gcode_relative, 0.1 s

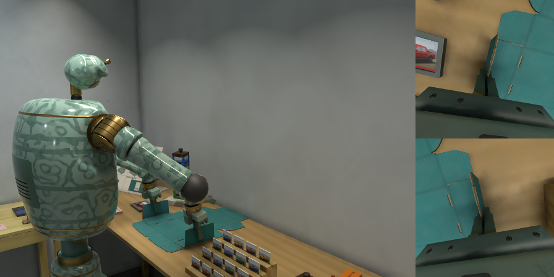R 421 -242 800, 20 -3 -98, -15 -99 -1, 2. L 480 140 800, 19 -2 -98, -15 -99 -1, 2. Base. Camera -571 -1319 1459, 69 71 -17, 72 -70 -1

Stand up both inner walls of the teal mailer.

T1 G91 G1 X0.0 Y0.0 Z0.0 A0.0 B0.0 C0.0 S0.4
T2 G91 G1 X0.0 Y0.0 Z0.0 A0.0 B0.0 C0.0 S0.3
